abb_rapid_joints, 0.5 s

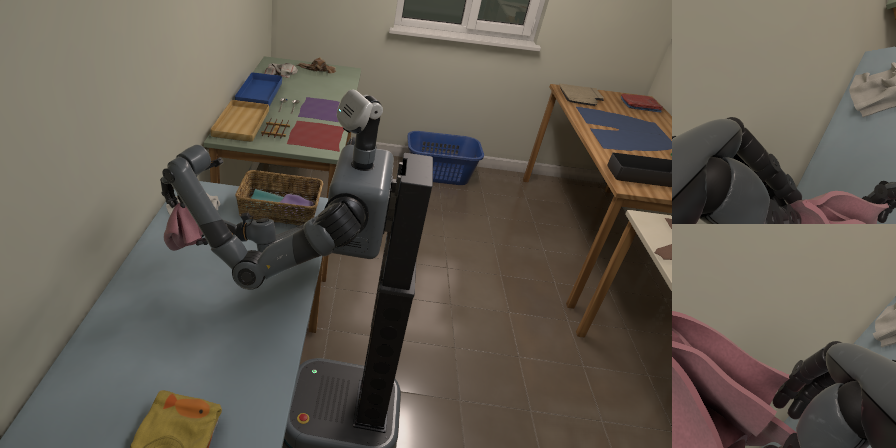R joints 8 12 -51 101 -57 -54 153, 557 47 1000, 72 64 -27, 66 -75 0, 35, tips 17 21 123, 26 72 125, 6 73 124, -15 73 121. L joints 46 14 3 99 -151 106 172, 591 75 1154, 1 -1 -100, -86 51 -1, 1, tips 15 -33 124, 24 -50 125, 6 -52 126, -13 -48 121. Torso joints 711. Base. Camera -18 1423 2098, 7 -82 -57, -98 -15 9
T_ROB_R: MoveAbsJ [7.5,12.1,-51.4,101.5,-56.5,-54.4,153.3], vmax, fine, tool0;
T_ROB_R: g_MoveTo 34.7;
T_ROB_R: Set_thumb [16.9,21.1,123.2];
T_ROB_R: Set_index [25.8,71.9,124.7];
T_ROB_R: Set_middle [5.6,72.7,124.4];
T_ROB_R: Set_ring [-14.9,72.6,121.0];
T_ROB_L: MoveAbsJ [46.3,13.6,3.3,99.0,-150.5,106.2,172.2], vmax, fine, tool0;
T_ROB_L: g_MoveTo 1.1;
T_ROB_L: Set_thumb [14.5,-33.2,123.7];
T_ROB_L: Set_index [23.7,-49.8,124.7];
T_ROB_L: Set_middle [5.6,-51.7,126.3];
T_ROB_L: Set_ring [-12.6,-47.6,120.8];
Set_torso [710.6];
Set_base [0.0,0.0,0.0];

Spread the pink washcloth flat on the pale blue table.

T_ROB_R: g_MoveTo 34.9;
T_ROB_R: Set_thumb [17.0,20.9,123.2];
T_ROB_R: Set_index [25.8,71.7,124.7];
T_ROB_R: Set_middle [5.6,72.8,124.4];
T_ROB_R: Set_ring [-15.2,73.4,121.0];
T_ROB_L: g_MoveTo 0.0;
T_ROB_L: Set_thumb [20.4,-64.9,110.6];
T_ROB_L: Set_index [21.7,-31.0,115.7];
T_ROB_L: Set_middle [5.6,-38.5,119.2];
T_ROB_L: Set_ring [-12.7,-47.4,120.8];
Set_base [-0.1,0.0,0.0];
